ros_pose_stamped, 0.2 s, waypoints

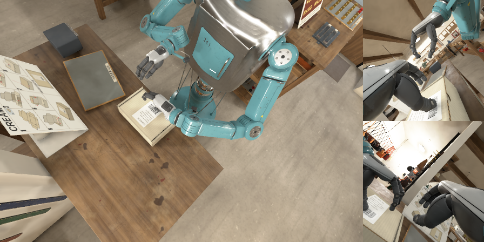R 454 -97 177, 68 2 -73, 73 2 68, 30, tips 15 25 124, 21 69 125, 4 69 125. L 488 -14 105, 12 -60 -79, -16 77 -61, 51, tips 15 -11 124, 21 -77 126, 5 -77 125. Base. Camera 716 245 822, -35 -14 -93, -71 68 16
right_pose: {position: {x: 0.4538, y: -0.0974, z: 0.1770}, orientation: {x: 0.650, y: 0.666, z: 0.262, w: 0.255}}
right_gripper: {position: 0.0297}
right_thumb: {thumb_x: 0.0151, thumb_y: 0.0246, thumb_z: 0.1241}
right_index: {index_x: 0.0207, index_y: 0.0695, index_z: 0.1254}
right_middle: {middle_x: 0.0043, middle_y: 0.0691, middle_z: 0.1254}
left_pose: {position: {x: 0.4884, y: -0.0136, z: 0.1048}, orientation: {x: -0.094, y: 0.941, z: -0.322, w: 0.032}}
left_gripper: {position: 0.0511}
left_thumb: {thumb_x: 0.0147, thumb_y: -0.0113, thumb_z: 0.1242}
left_index: {index_x: 0.0212, index_y: -0.0774, index_z: 0.1255}
left_middle: {middle_x: 0.0045, middle_y: -0.0774, middle_z: 0.1248}
base: {forward: 0.0000, left: 0.0000, turn_left: 0.000}

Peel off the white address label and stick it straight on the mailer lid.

right_pose: {position: {x: 0.4543, y: -0.0969, z: 0.1763}, orientation: {x: 0.651, y: 0.666, z: 0.261, w: 0.255}}
right_gripper: {position: 0.0298}
right_thumb: {thumb_x: 0.0152, thumb_y: 0.0244, thumb_z: 0.1241}
right_index: {index_x: 0.0206, index_y: 0.0691, index_z: 0.1254}
right_middle: {middle_x: 0.0043, middle_y: 0.0689, middle_z: 0.1253}
left_pose: {position: {x: 0.4894, y: 0.0054, z: 0.1386}, orientation: {x: -0.093, y: 0.941, z: -0.324, w: 0.032}}
left_gripper: {position: 0.0472}
left_thumb: {thumb_x: 0.0158, thumb_y: -0.0157, thumb_z: 0.1247}
left_index: {index_x: 0.0212, index_y: -0.0773, index_z: 0.1262}
left_middle: {middle_x: 0.0045, middle_y: -0.0773, middle_z: 0.1248}
